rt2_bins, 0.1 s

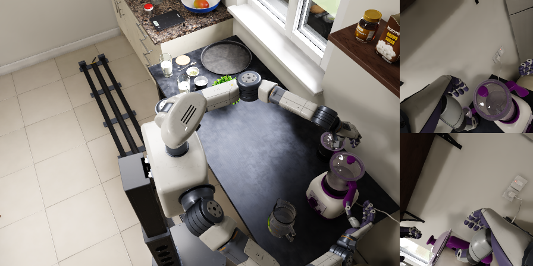R 691 -261 1085, 29 94 16, 96 -30 0, 58, tips 15 10 124, 21 83 125, 4 83 125, -12 83 122, -28 86 109. L 704 -62 1217, 9 1 -100, -97 21 -9, 63, tips 15 -8 124, 21 -86 125, 4 -85 125, -12 -86 122, -28 -88 109. Base. Camera -19 -633 2359, 14 58 -80, 95 -30 -5

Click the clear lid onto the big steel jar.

0 120 122 133 127 128 117 102 128 128 128 128 128 128 128 128 128 128 128 128 128 128 128 120 141 130 128 128 128 89 128 128 128 128 128 128 128 128 128 128 128 128 128 128 128 128 128 128
